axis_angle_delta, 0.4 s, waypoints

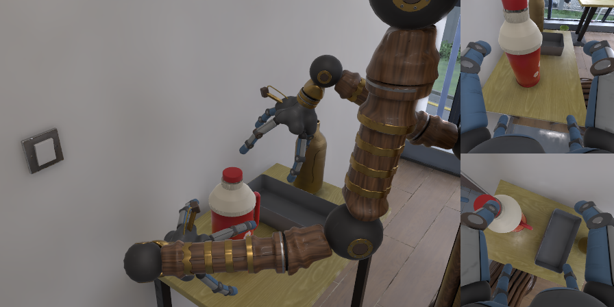R 552 150 337, 34 28 -90, 3 -96 -28, 195, tips 0 -107 179, 107 0 179, 0 107 179, -106 0 179. L 404 424 202, 44 -74 -51, -44 -67 60, 195, tips 0 121 172, 120 0 172, 0 -120 172, -121 0 172. Base. Camera -392 788 981, 77 -40 -50, -47 -88 -1

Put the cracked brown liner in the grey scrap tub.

right position: 0.4 -2.5 -1.0; rotation: 0.54 -0.81 -0.21 3.7; gripper: 19.5; thumb: 0.0 -0.2 0.0; index: 0.3 0.0 0.0; middle: 0.0 0.2 0.0; ring: -0.3 0.0 0.0
left position: -1.5 0.8 0.9; rotation: 0.86 0.51 0.04 4.3; thumb: 0.0 0.0 0.0; index: 0.1 0.0 0.0; middle: 0.0 0.0 0.0; ring: 0.0 0.0 0.0
base: 0.0 0.0 0.0
